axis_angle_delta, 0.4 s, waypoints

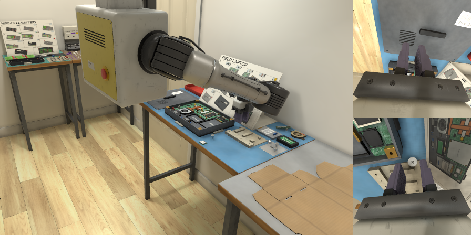R 562 -110 48, 0 0 -100, 100 -8 0, 30. L 439 392 125, 0 0 -100, 100 -8 0, 15. Base. Camera -433 -840 624, 57 70 -44, 79 -62 3

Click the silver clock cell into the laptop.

right position: 0.0 0.0 -2.0; rotation: -0.97 0.10 -0.24 1.5
left position: 0.0 0.0 -0.1
base: 0.0 0.0 0.0
